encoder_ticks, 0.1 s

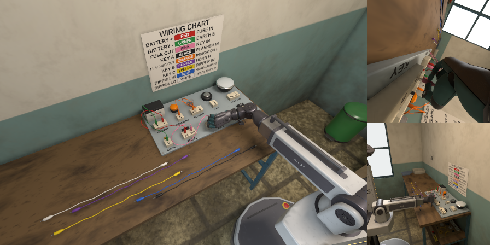R joints -6 87 50 73 -62 -163, 679 246 65, 81 46 -35, -50 87 0, 0, tips 17 37 104, 20 56 103, 7 33 70, -8 29 64, -17 31 57. Torso joints 479. Base. Camera 93 609 841, 61 -23 -76, -39 -92 -3
1976,3035,50,2883,1337,197,0,17,37,104,20,56,103,7,33,70,-8,29,64,-17,31,57,479,0,0,2048

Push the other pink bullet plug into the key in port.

1977,3033,51,2884,1337,195,0,20,50,96,21,45,96,7,33,71,-8,29,64,-16,31,58,479,0,0,2048
